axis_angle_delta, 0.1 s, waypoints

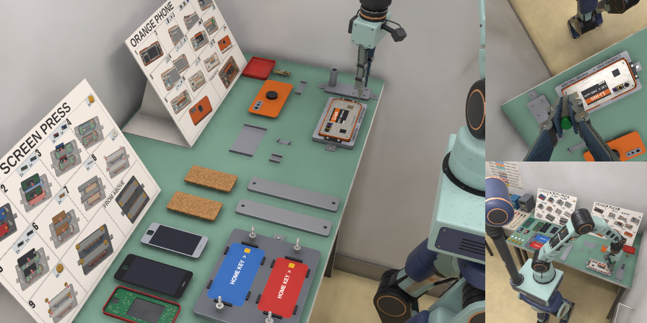R 325 -366 97, 0 -1 -100, 22 98 -1, 11. Base. Camera 177 984 933, 25 -72 -64, -94 -34 2

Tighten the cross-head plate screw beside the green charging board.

position: -0.1 -0.1 -0.3; rotation: 0.00 -0.02 -1.00 37.0; gripper: 0.0
base: 0.0 0.0 0.0
